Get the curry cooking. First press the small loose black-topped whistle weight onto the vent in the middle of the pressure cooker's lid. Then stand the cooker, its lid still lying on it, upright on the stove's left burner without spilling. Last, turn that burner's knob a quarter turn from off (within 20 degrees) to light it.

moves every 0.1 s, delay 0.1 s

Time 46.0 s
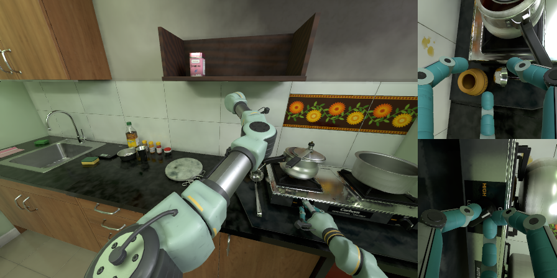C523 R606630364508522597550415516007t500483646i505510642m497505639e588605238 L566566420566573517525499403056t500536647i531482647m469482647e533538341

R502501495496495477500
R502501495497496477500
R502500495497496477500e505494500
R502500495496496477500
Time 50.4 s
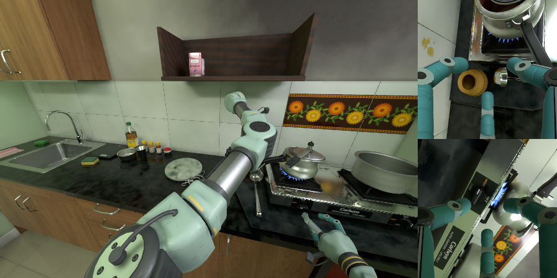C523 R599623342506522597505403522048t500468646i527516646m472516646e594617214 L566566420566573517525499403056t500536647i531482647m469482647e532538341

hold
hold
hold
hold
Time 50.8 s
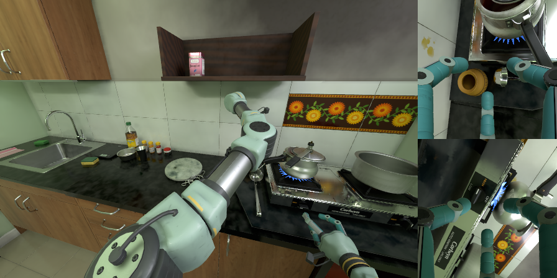C523 R599623341506522597506403522048t500468646i527516646m472516646e594617213 L566566420566573517525499403056t500536647i531482647m469482647e532538341

R500500499
hold
hold
hold
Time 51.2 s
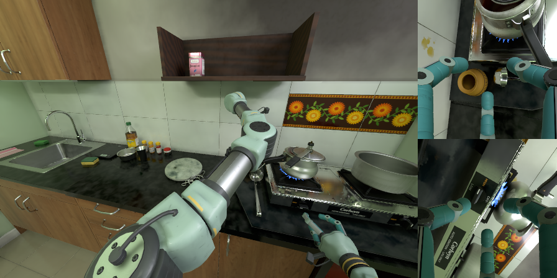C523 R599624341506522597506403522048t500468646i527516646m472516646e594617213 L566566420566573517525499403056t500536647i531482647m469482647e532538341

hold
hold
hold
hold
